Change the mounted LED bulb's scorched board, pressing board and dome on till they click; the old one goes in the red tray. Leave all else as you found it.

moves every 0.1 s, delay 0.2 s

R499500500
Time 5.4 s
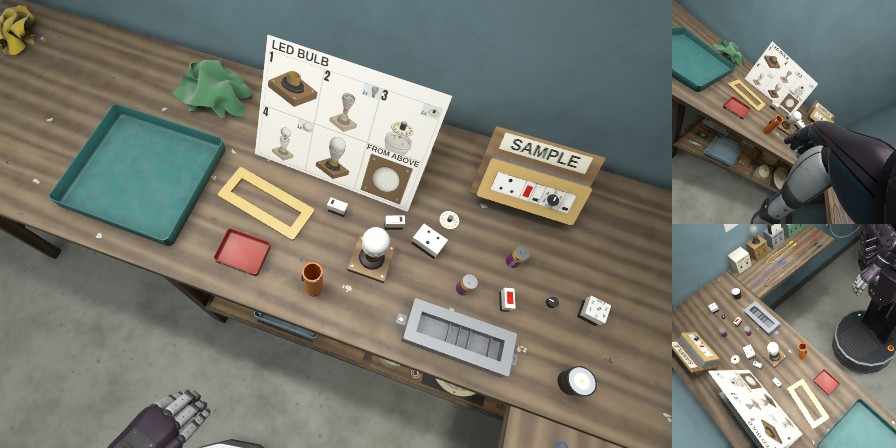C566 R447660246500600500552500585081t513490603i518589604m503590605r489590602l476588586e474628171

hold
Ri501500500r500491501l500498501
Rm501500500r500464495l502480506
Ri502500500m502500500r502447473l505455497
Rr502457456l506449473
Rl503468461
Rl502490471
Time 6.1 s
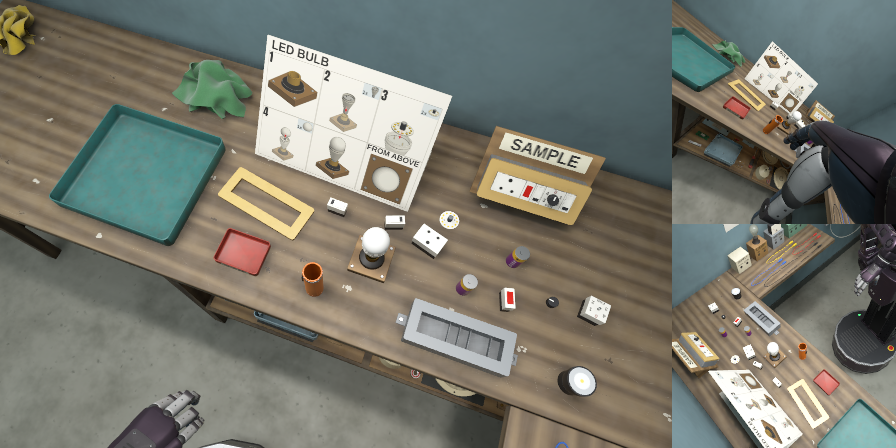C566 R447660246500600500552500585081t513490603i519589604m505590605r490542587l479553589e474628171

Rl500500486
Rr500501496l501501495
B504501500
B515503501
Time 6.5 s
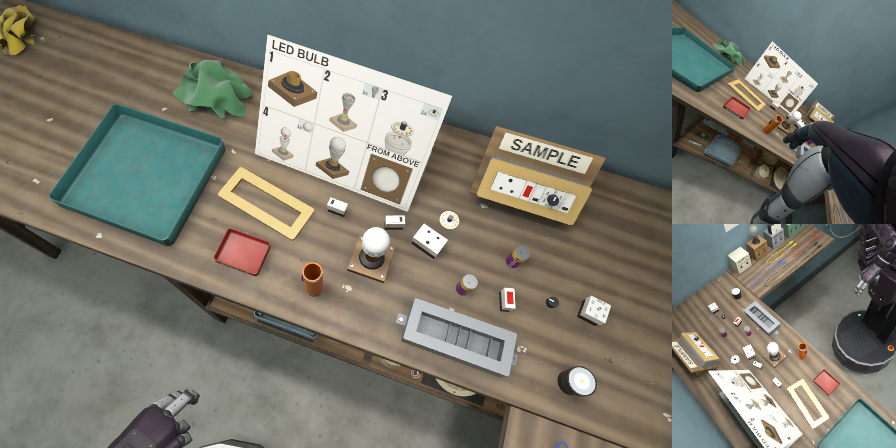C566 R447660246500600500552500585081t513489603i520589604m505590605r491533559l482532552e474628171

B531507501
Rr500500499 B544510501
B553512502
R500501503 B557512502
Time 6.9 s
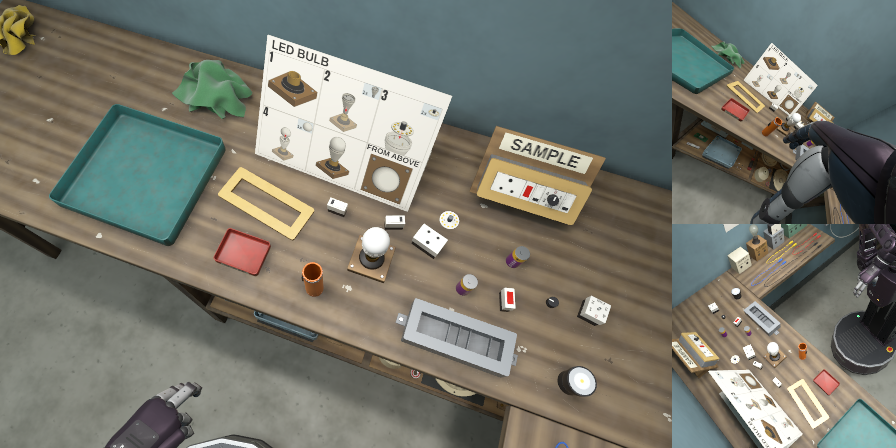C566 R449660253500600501552499585081t513489603i520589604m505590605r491534556l482533550e478628182

B557512502
B551511502
B541509502
B527506501
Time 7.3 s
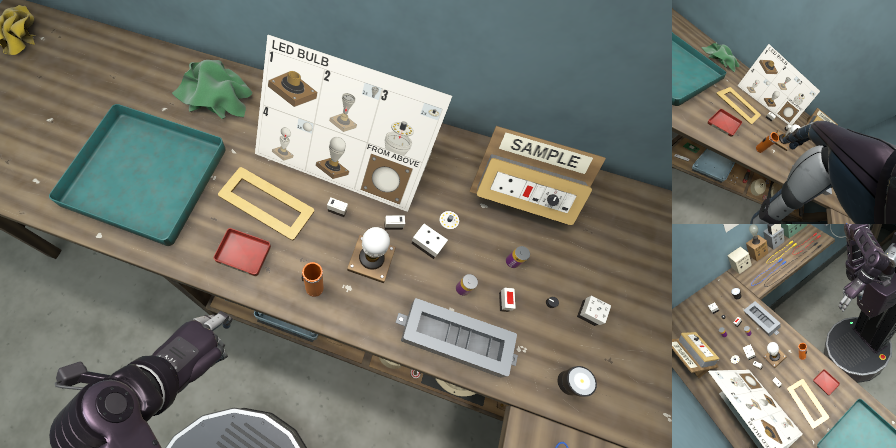C566 R457660277500600500552500586081t513489603i520589604m505590605r491534556l482533550e486628205

hold
hold
hold
hold
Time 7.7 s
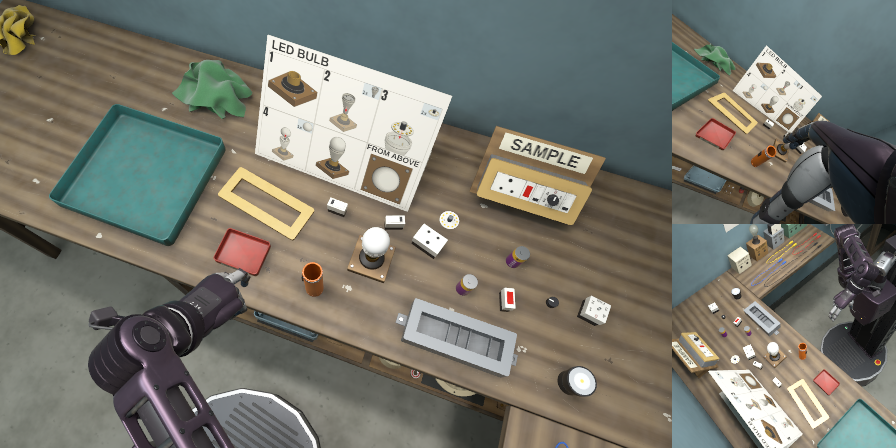C566 R460660287500600500552500586081t513489603i520589604m505590605r491534556l482533550e488628211

hold
hold
hold
hold
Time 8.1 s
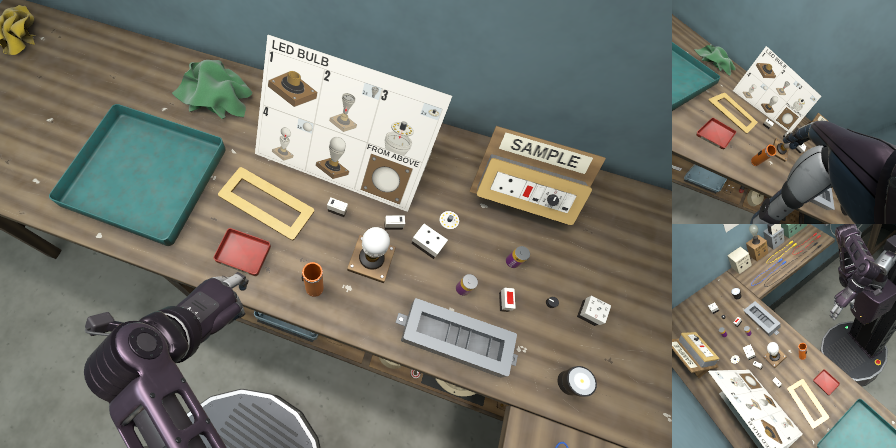C566 R460660286500600500552500586081t513489603i520589604m505590605r491534556l482533550e488628211

R506503503501501502500
R514507507503501505500
R527513512506502510500
R536518516509503513500
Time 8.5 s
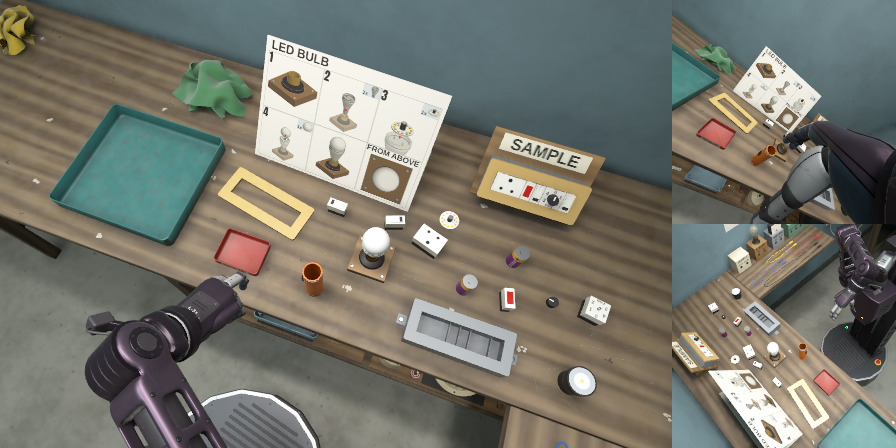C566 R461661286498600501552500585081t513489603i520589604m505590605r491534556l482533550e490628211

R543522519510504515500e552518498
R545524520511505516500e559526503
R546525521511505516500e561534505
R547526522512505515500e556537502
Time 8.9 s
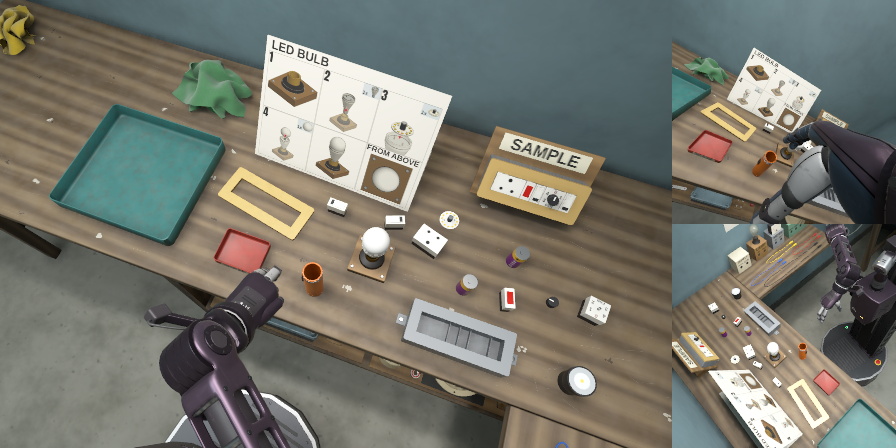C566 R474668293481597512556500583081t513489603i520589604m505590605r491534556l482533550e509635211

R547526523512505514500e546536499
R547526523512505514500e538534497
R546527524511505513500e532532497
R546528524511505512500e529532499
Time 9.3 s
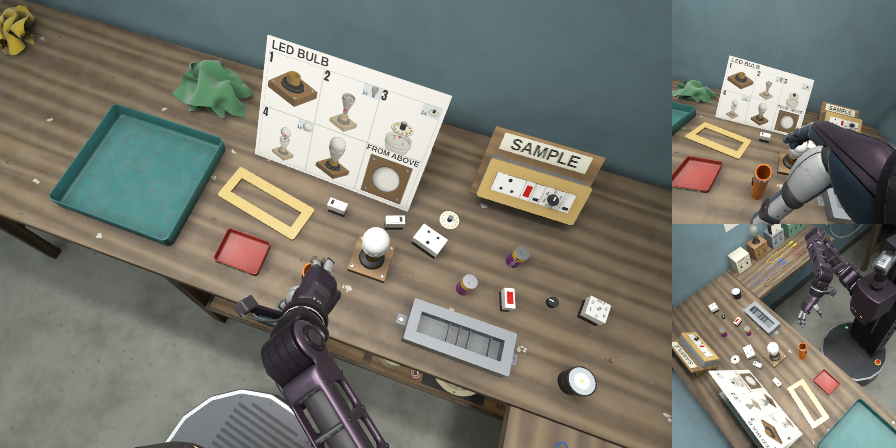C566 R492678303463588528561500579081t513489603i520589604m505590605r491534556l482533550e528649212

R546528525510505511500e525531501
R545528524510505511500e521531503
R543528525510505510500e518530506
R542529526509505509500e515529509
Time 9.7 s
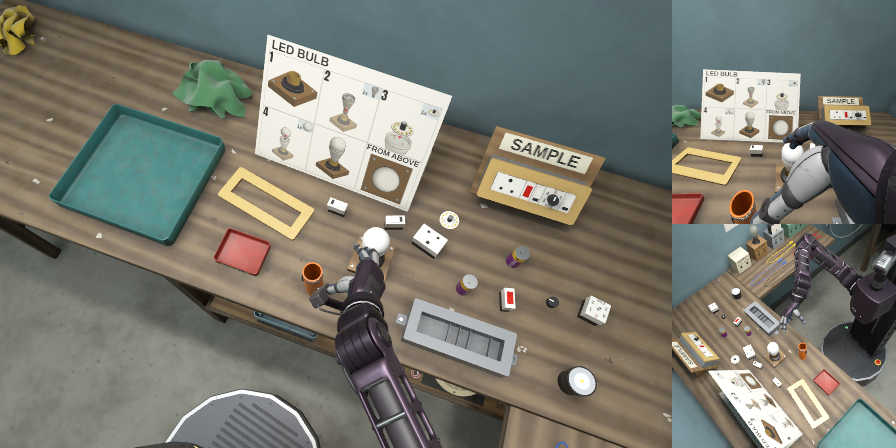C566 R510688313451576542566500575081t513489603i520589604m505590605r491534556l482533550e538661212

R538529526508505508500
R532528525508504507500
R520522521507503505500
R509515515504502503500
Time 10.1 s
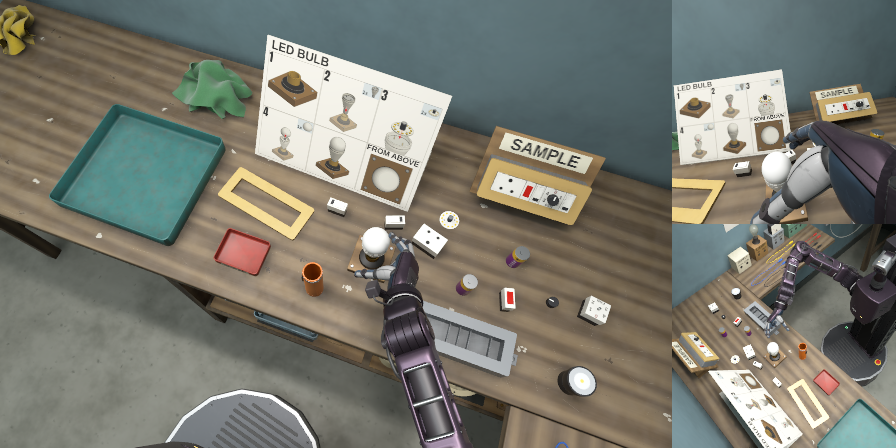C566 R526699323445564553570501571081t513489603i520589604m505590605r491534556l482533550e543672217

R501507508502502502500
hold
hold
hold
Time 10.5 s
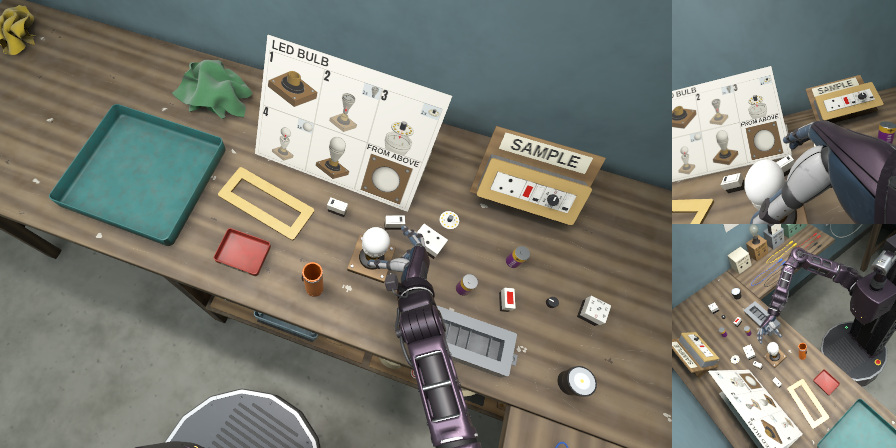C566 R530705329444559558572501569081t513489603i520589604m505590605r491534556l482533550e544675220

hold
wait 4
R497498500
hold
hold
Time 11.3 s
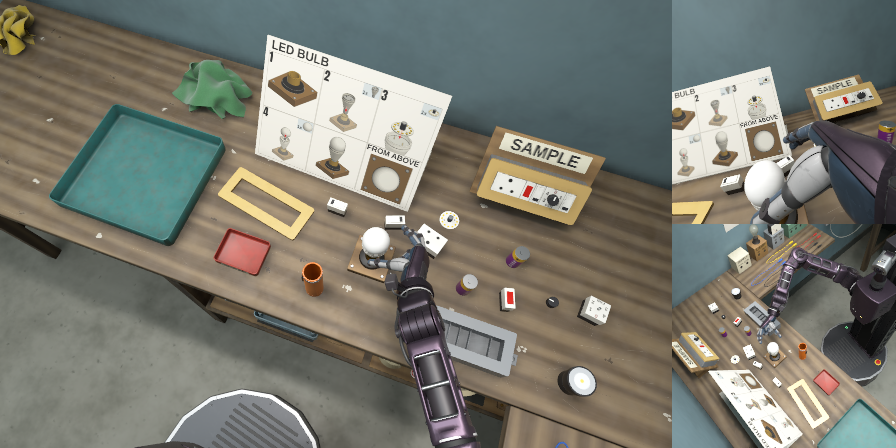C566 R530705329444559558572500569081t513489603i520589604m505590605r491534556l482533550e544675220

hold
R495504504t500505501i500494501m500495500
R491509509i500492501
R488514512500499499500t500505501m500495500
R488515512t500506500i500495500m500495500
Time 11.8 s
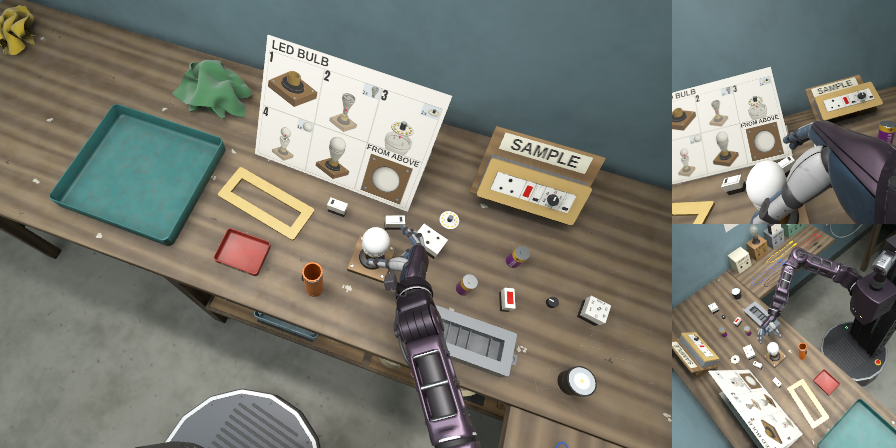C566 R529705330444559558572500569081t513492604i520585605m505587605r491534556l482533550e543675222

R490514509t500506500i500495500m500495500
R492511506t500505500i500495500m500495500
R495506503t500505500i500495500m500495500e499501504
Rt500506500i500495500m500495500e499499502
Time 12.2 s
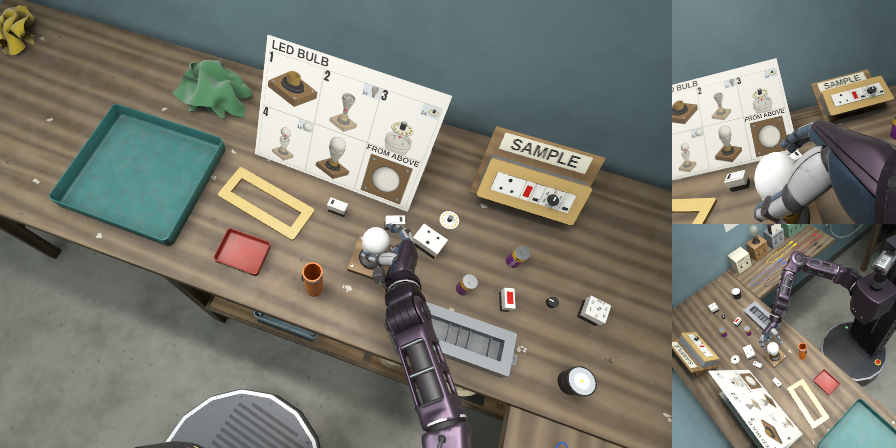C566 R525711334444559558572500570067t513499604i520577605m505581605r491534556l482533550e542677227

Ri500495500m500495500
Rt500505500i500495500m500495500
Rt500505500i501500500m500495500
Rt500505500i500501500m500495500
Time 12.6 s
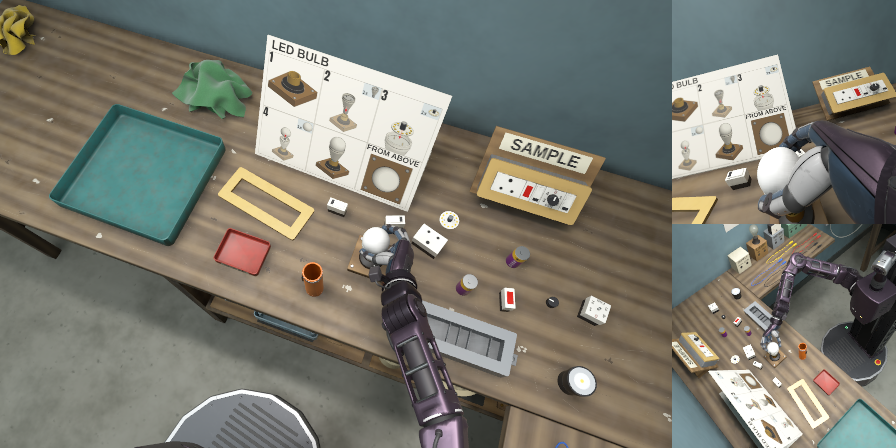C566 R524712335444559558571500570056t513505604i520572605m505575605r491534556l482533550e542677227

Ri500497500m500498500
Rt500513499i499492500m500494499r500500498l500500498
Rt501522497i499488499m500489498
Rt501524496i499488499m500487498r500500497l500500498
Rt501525496i499486499m500486498l501500498
Rr500500498
Rr500500498l501500498
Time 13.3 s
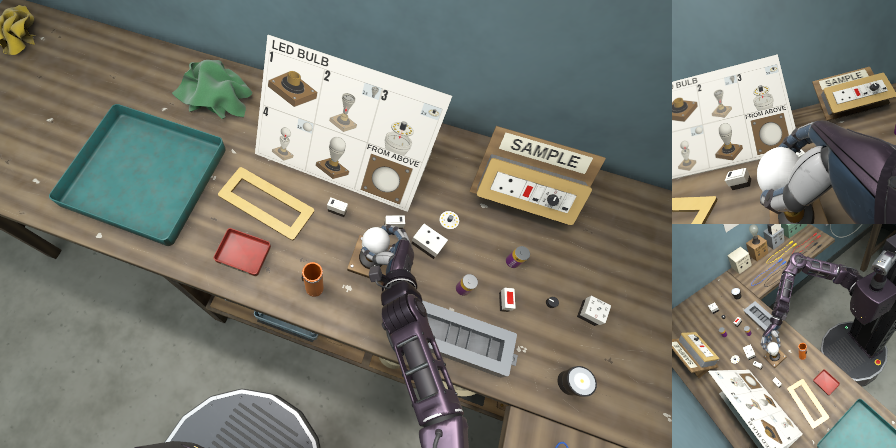C566 R524712335444559558572500570050t513509605i520570605m505572605r492534553l482533547e542677227

Rt501525495r500500498l500500498
hold
R499498500r500500498l500500498
R499496500
R499492500
R499488499m500487497r500501498l500501499
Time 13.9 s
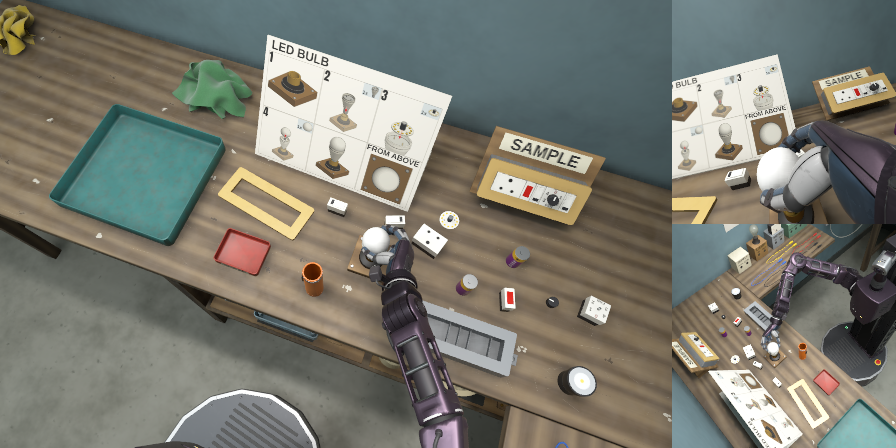C566 R524712335444559558572500570050t513509604i520570606m505572605r492533550l482533544e542677227

R498483497
R497484493
R494489483
R492499468
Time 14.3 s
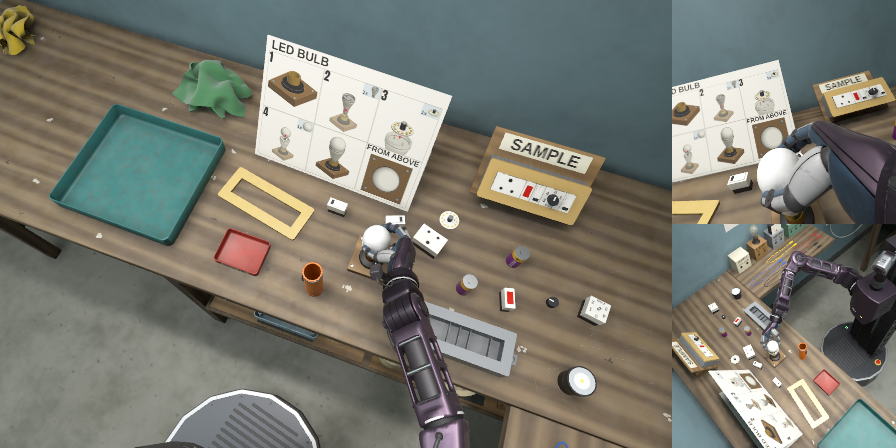C566 R524708334444559558572500570050t512509604i521569606m505572605r492534548l482534543e541675226

R489514457
R489528453499500499500
R489539457498500499500e514525467
R490545462498500498500
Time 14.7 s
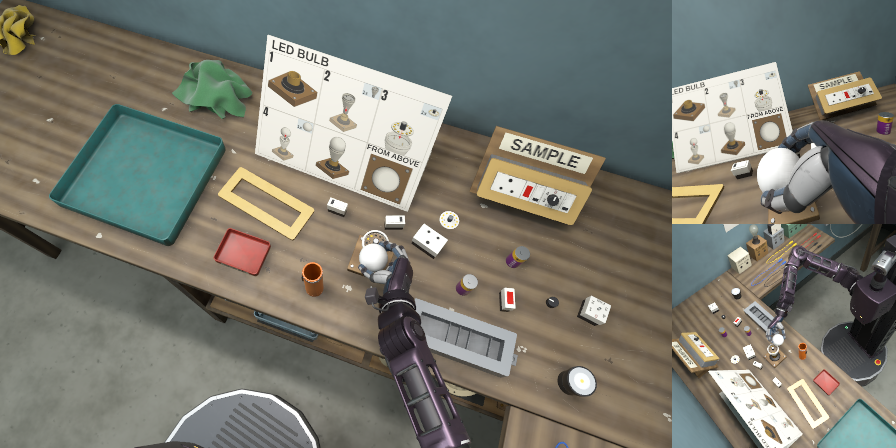C566 R521711319444559558572499569049t512509604i521569606m505572605r492534548l482534543e546678213

R491548470497499498500
R493547478497499498500
R496540487497500498500
R497529493
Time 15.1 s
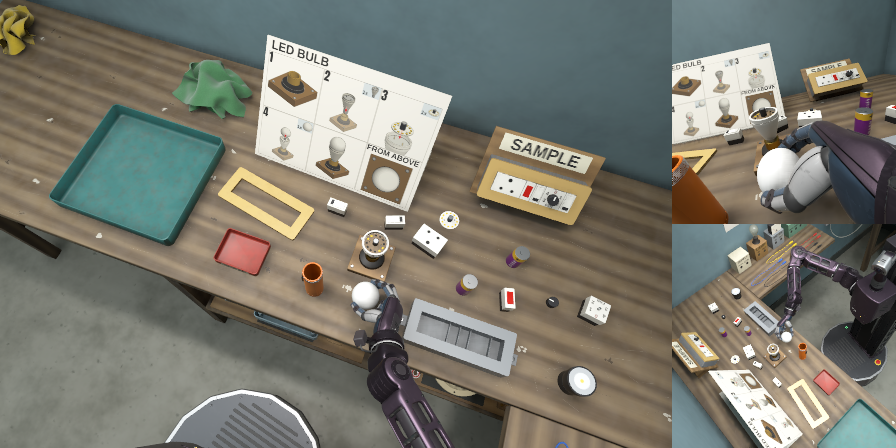C566 R519729307446562556572500570049t512509604i521569606m505572605r492534548l482534543e551689205

R498519497499500499500
R498513499
R499509500t503526495i498488498r500501499l500501499
hold
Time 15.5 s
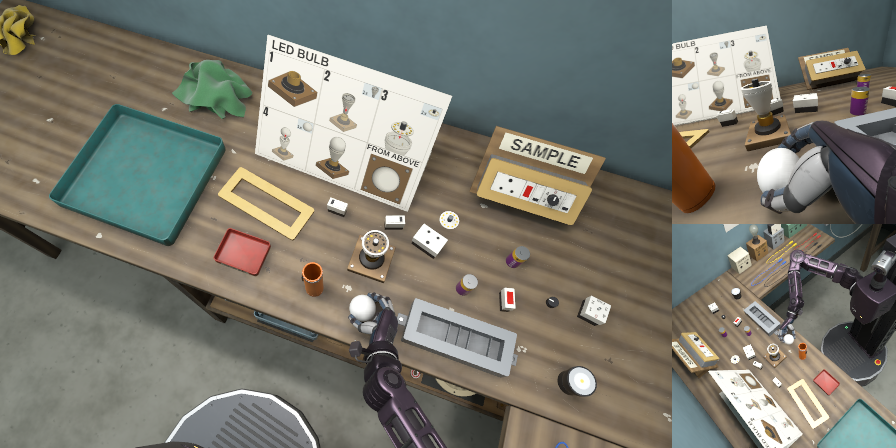C566 R518738305447564555572500569049t512509604i521569606m505572605r492534548l482534543e551695205

hold
hold
hold
hold
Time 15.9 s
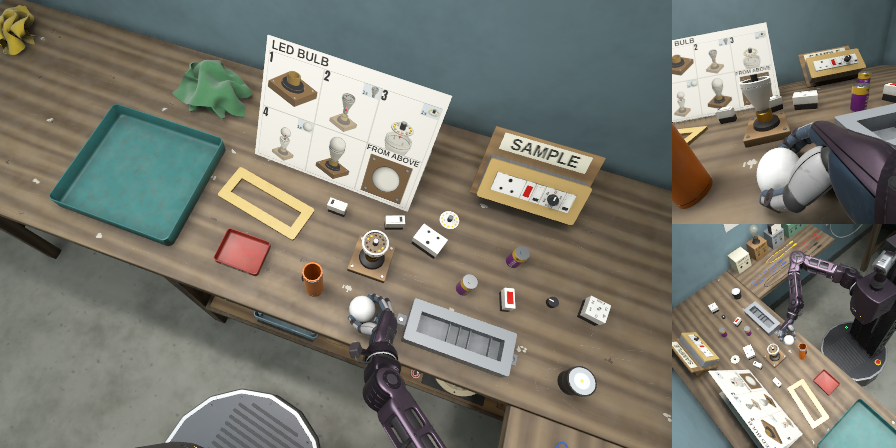C566 R518739305447564555572500569050t514509604i520570605m505571605r492535547l482535542e551696205

R499500501
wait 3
Rt500513499i499494500m500494499r500501500
Rt499500500i500499500m500499500r500500499
Rt500498500i500502500m500502500r500499500
Rt500496500i500504500m500504500r500499500
R499500500t500490500i500510500m500510500r500500501l500500501
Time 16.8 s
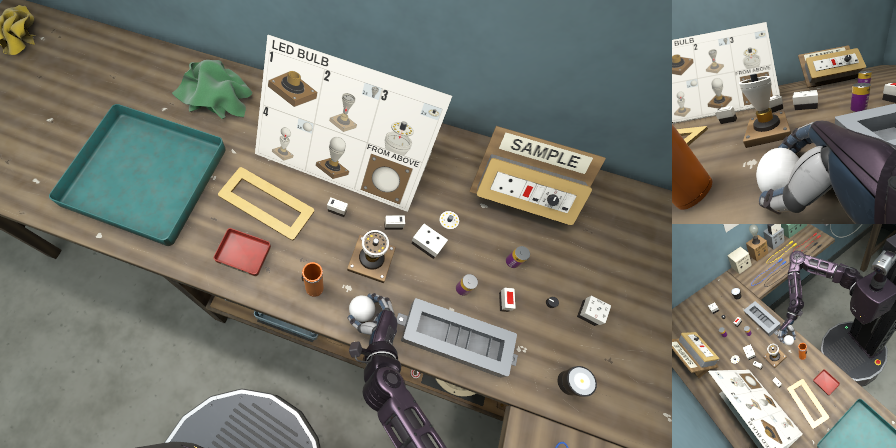C566 R518739305447564555572500569053t513506605i520571605m505573605r492535547l482535542e551696205

Rt500492500m500508500r500501504l500498504
Rt499496500i500504500m500503500r500499504l500499503
Rm500499500r500499503l501498505
Rt499501500r500499505l500500503
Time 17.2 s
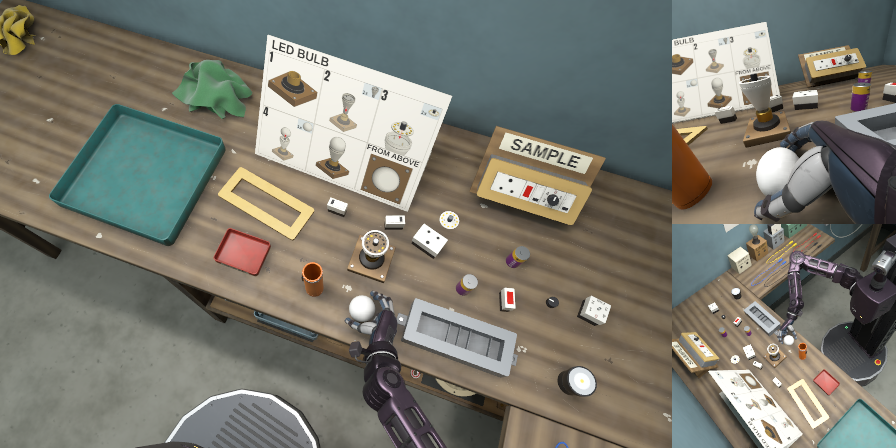C566 R518739305447564555572500569070t513498605i520580605m505581605r492535549l482534545e551696205

Rt500501500
R499496500l500500501
R499489500l501499502e499488498
R499478500e498482497
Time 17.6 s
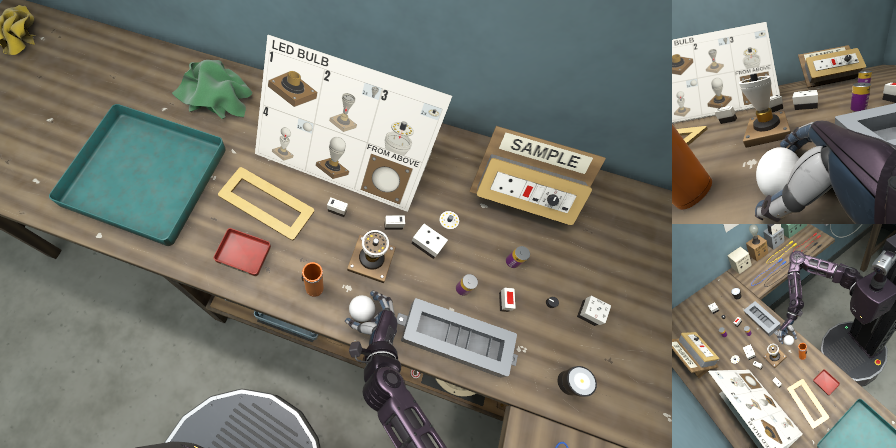C566 R518739305447564555572500569068t513499605i520579605m505580605r492534555l482534548e551696205

R499468500
R499466500
R499473500
R499483500
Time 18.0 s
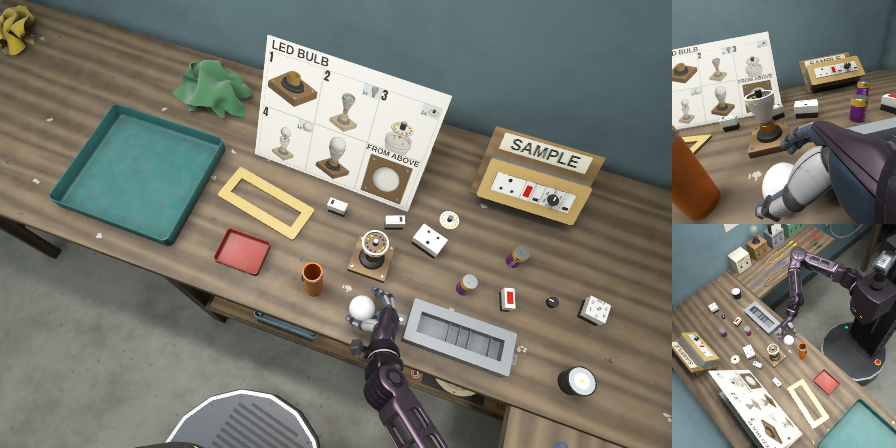C566 R518729305447564555572500569068t513499605i520579605m505580605r492534555l482533550e550688204

R499492500
hold
hold
hold
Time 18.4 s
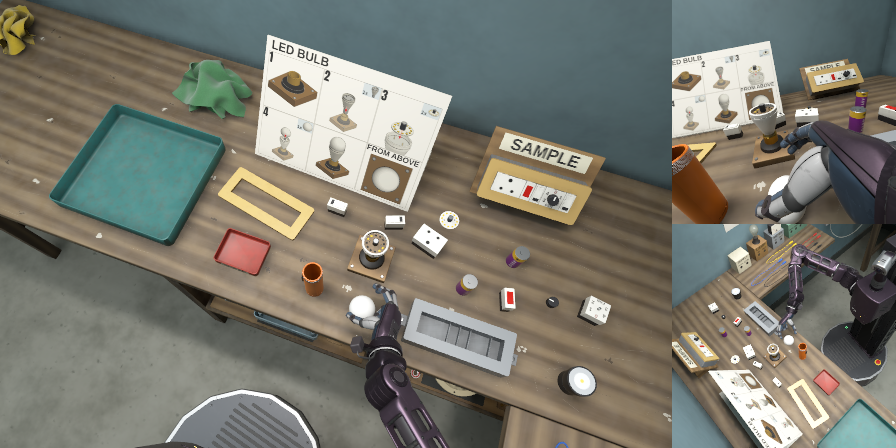C566 R518724305447564555572500569068t513499605i520579605m505580605r492534555l482533550e550686203

Rt500499500i499501500m500495499
Rt500496500i497505500m499477492
Rt500493499i495508499m499465478
Rt500492499i494507499m500466467
Rt500494499i496504499m502480467
hold
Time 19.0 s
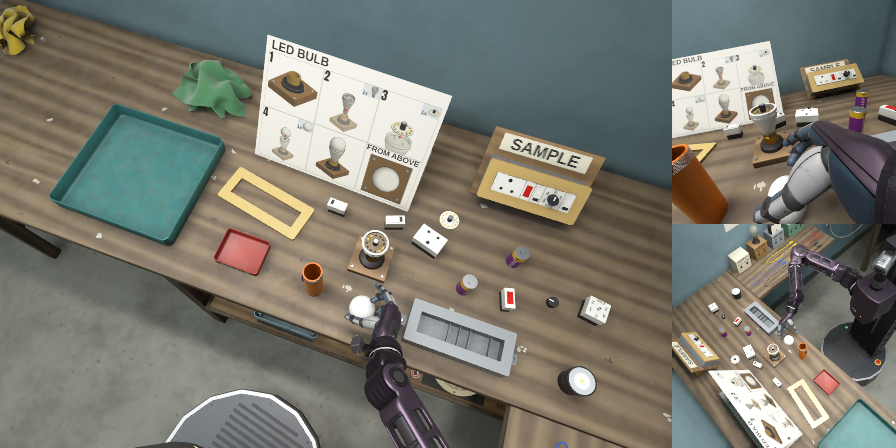C566 R518724305447564555572500569061t513493604i515588605m504544584r492534555l482533550e550686203

hold
Rm500500497
R499499501t500505501i499495501
R500494502500501500500t500511501i499489501
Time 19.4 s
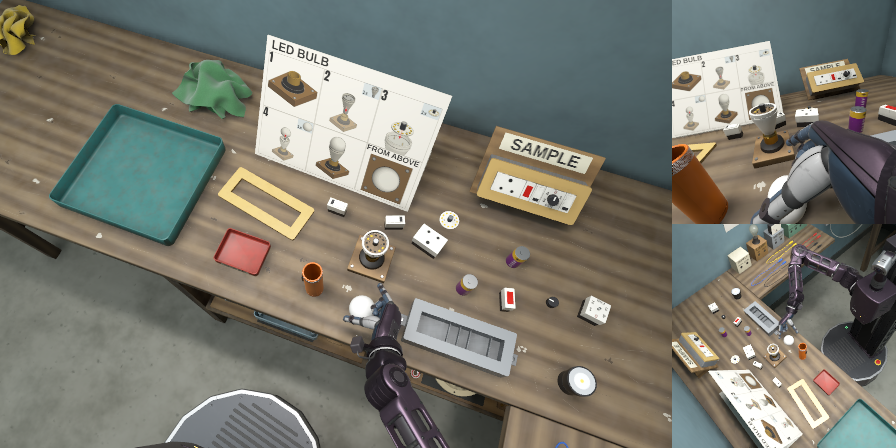C566 R518724305447564555572500569060t513490603i513589604m505537563r492534555l482533550e550686203

R503487505501502500500t500514501i500487501
R507477512501505501500t500512500i500487500
R512470519501507501500t500511500i500488500e494482512
R515466526501509501500t500502500i500498500e492478518
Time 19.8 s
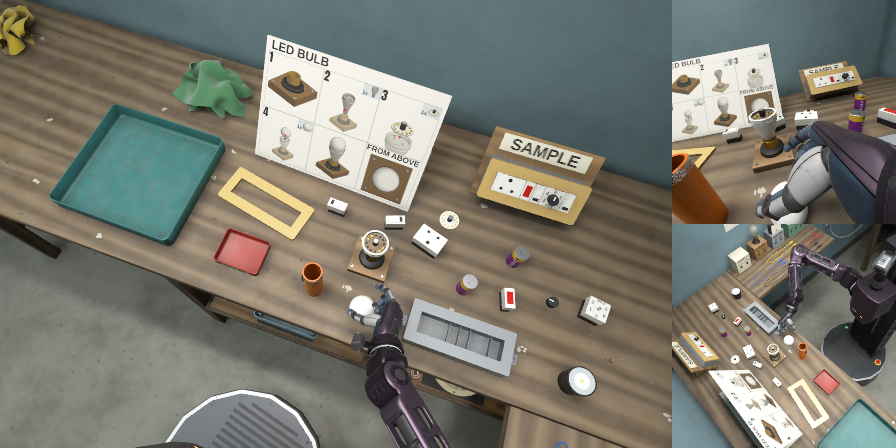C566 R520720307448563557574500567039t513504605i513574605m505537563r492534555l482533550e549684204

R518465531500509500500t500509500i500493500m500500499l500500499e489475523
R517468532499509499500t500503500i500496500l499500500
R514474531498508498500l500500501
R508484525498507498500t500501500i500497500l500500501
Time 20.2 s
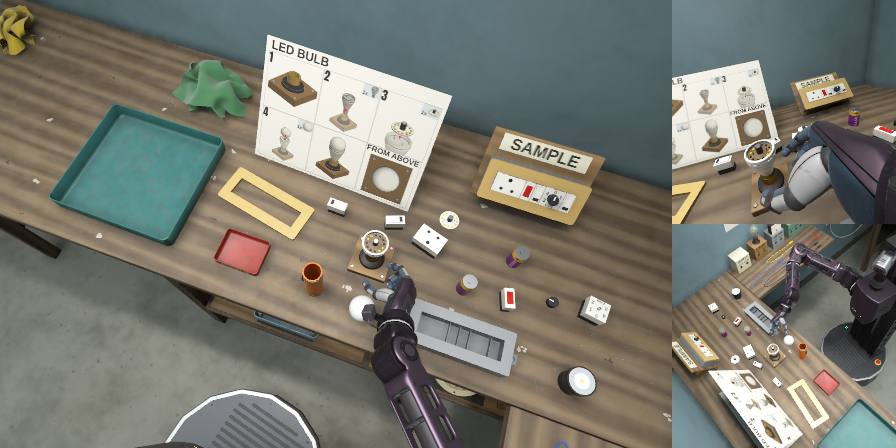C566 R527707319455563563581500559027t513512605i513566605m505537562r492534555l482533550e545675213

R503493518498505498500t500511498i501488498m500500499r500500499l501500499
R500498509t500502500i500501500m500500501r500500501l500500499
Ri500503500
Rm500500501
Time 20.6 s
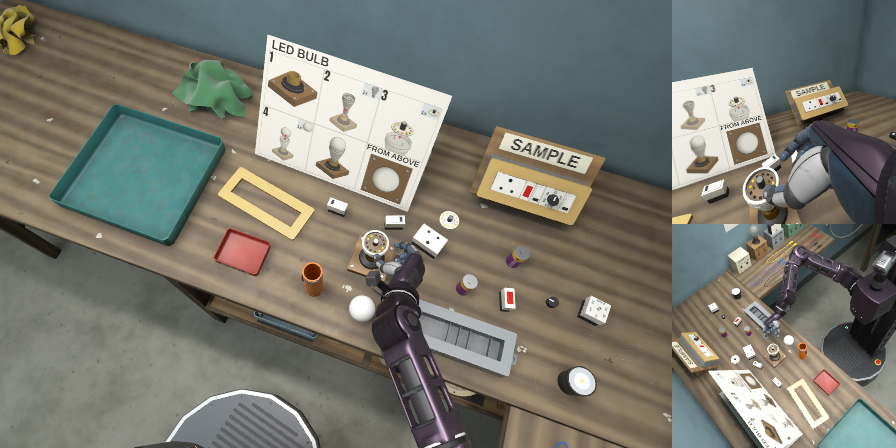C566 R529703326460566564585500553017t513518604i513558605m505537561r492534555l482533550e542671220

hold
Ri500501500l500500501
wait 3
R495507507t500506500i500496500
R491515514
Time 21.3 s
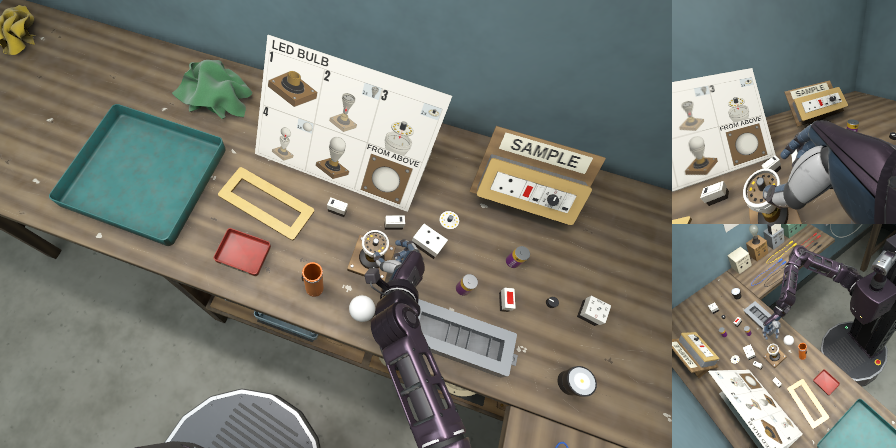C566 R529703326460566564585500553024t513514605i513564605m505537562r492534556l482533550e542671220

R489521518t500506500i500496500
R489521517t500505500i500496500
R491518512t500504500i500496500
R494513508t500505500i500496500
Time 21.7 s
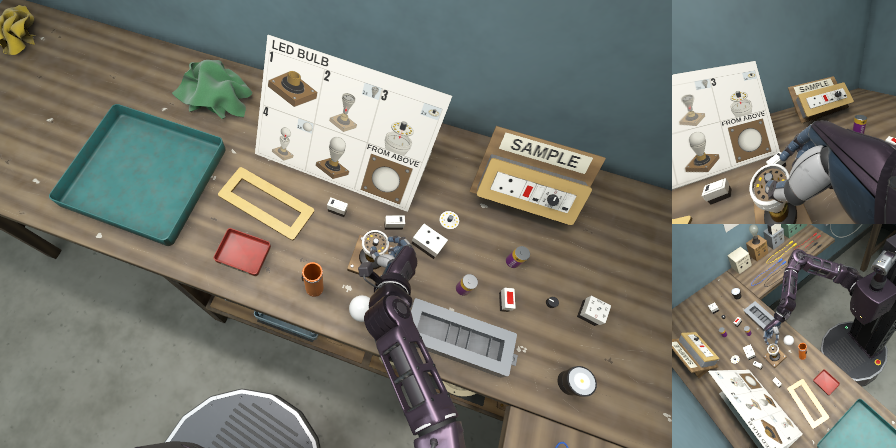C566 R526710332460566564585500553015t513521605i513560605m505537562r492534556l482533550e541674227

R497507504t500505500i500496500
Rt500505500i500496500
Rt500505500i500496500
Ri500496500
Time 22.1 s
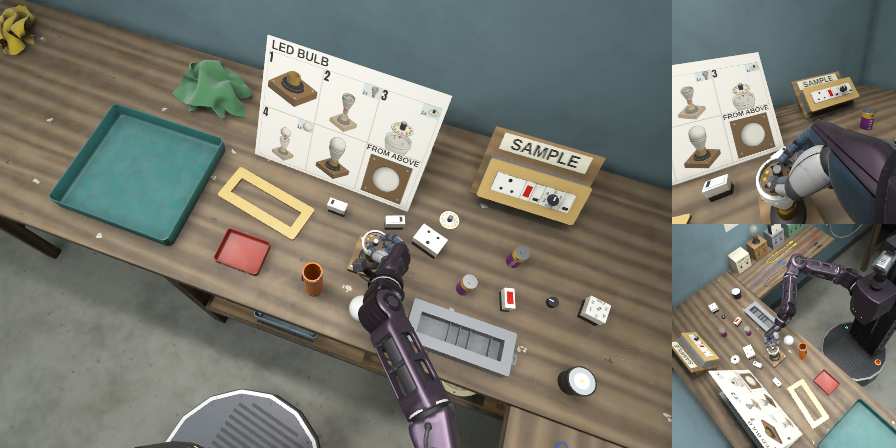C566 R525714335460566564585500553008t513525605i513556605m505537562r492534556l482533550e540676230

Rt500500499i500496500
Ri500495500
Ri501495500
Ri501495500
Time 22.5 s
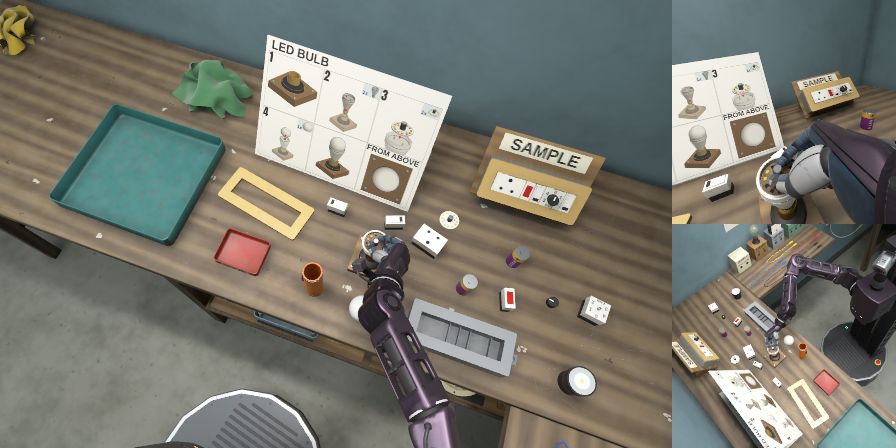C566 R525714335460566564585500553005t513526604i513550606m505537562r492534556l482533550e540676230

Rt500503499i500498499
Rt501508498i501494497m500500498r500500498l500500498
Rt501512497i502490496m500500497l501500498
R498499499r500500497
Rm500500497l501501498
Rr500500498l501500498
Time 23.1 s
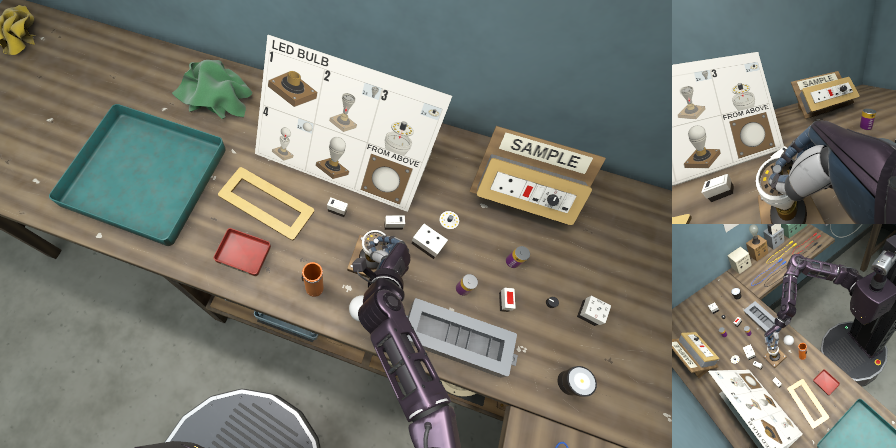C566 R525714335460566564585500553002t513528604i514548605m505537560r492534554l482533549e540676230

Ri501489496m500500497r499500498l500500498
Rr499500498l500500498
hold
R499498499m500500498r500500498l500500498
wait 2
R499496499m500500498r500501498l500501499
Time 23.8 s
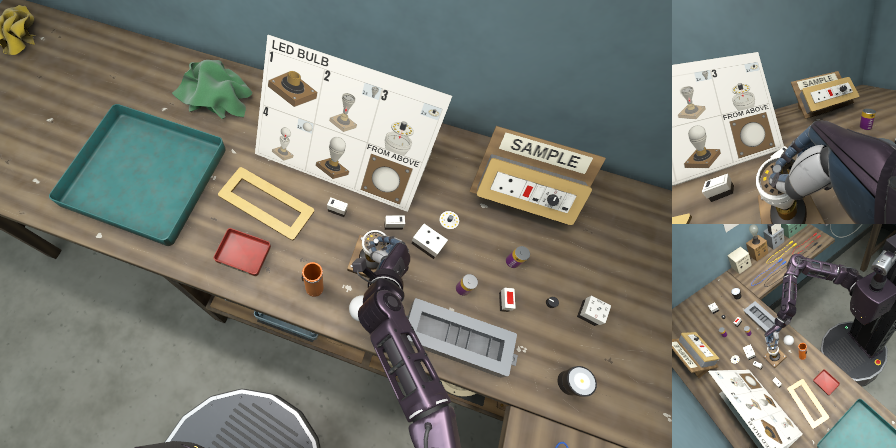C566 R525714334460566564585500553002t513528604i514548605m505537555r492533550l482533545e540676230

R499492499e498494499
R498489499e497491498
R497488500
R493485501500498500500
R487482501501497500500
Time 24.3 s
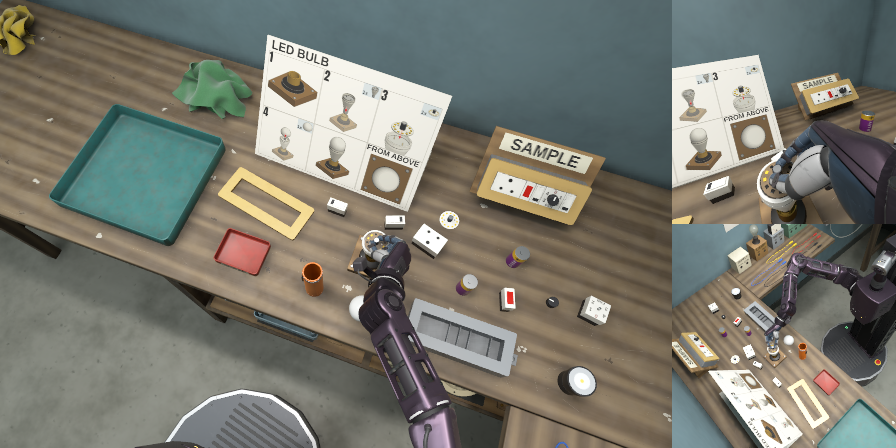C566 R525711334460566564585500553002t513528604i514548605m505537553r492534548l482534544e540674229

R472482502501494500500
R457487503501492500500
R445493505501491500500
R441499505500491501500e486492518
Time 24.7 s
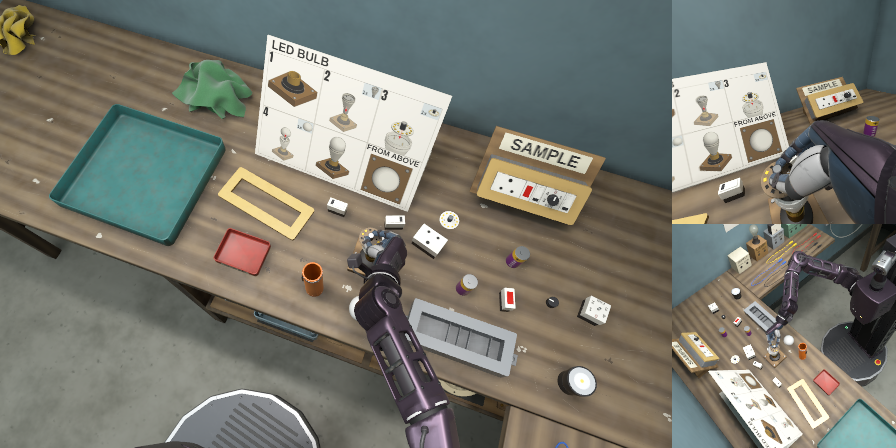C566 R518705335457565562582500557002t513528604i514548605m505537553r492534548l482534544e537670231

R440505506499490500500
R441508505499490499500
R441511505499490498500
R441512505498490498500
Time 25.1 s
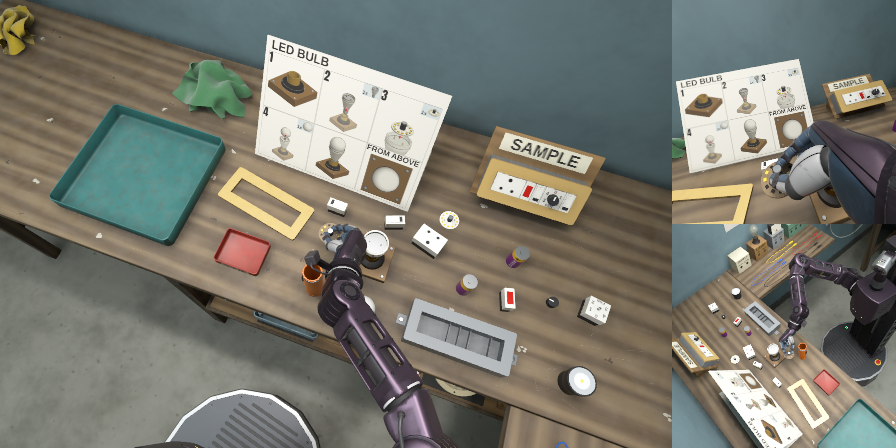C566 R495705336449565556574500567002t513528604i514548605m505537553r492534548l482534544e531668239

R441515506497490497500e475498529
R442518506497490497500t502510497i501490496m500501499r500501499l500501499e471499530
R443521506496490495500
R445524505496490495500
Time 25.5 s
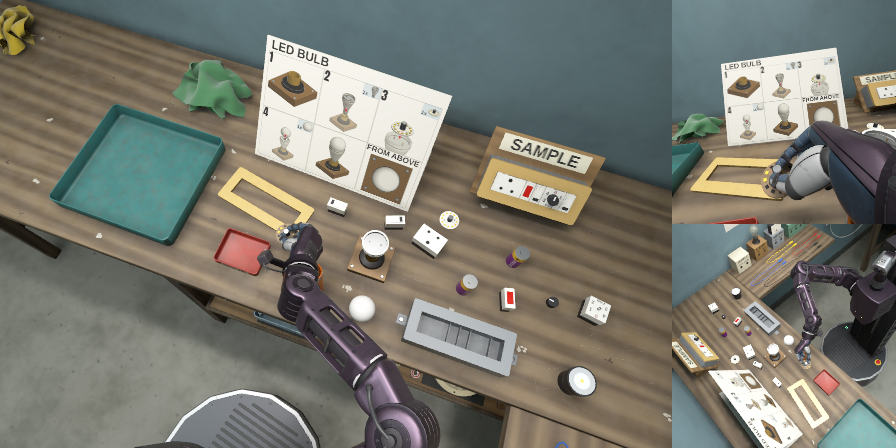C566 R472710338445569547565500576002t513528604i514548605m505537553r492534548l482534544e522668250

R449528505496490494500
R454534504496490493500
R467537503495492492500
R481537502495495492500
